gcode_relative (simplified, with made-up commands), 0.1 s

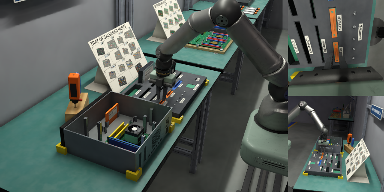R 541 -9 71, 0 0 -100, -100 2 0, 18. Base. Camera 92 1221 800, 35 -80 -49, -91 -42 3

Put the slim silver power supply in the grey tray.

G91 G1 X2.7 Y2.1 Z5.2 A0.0 B-0.3 C2.0 S17.8
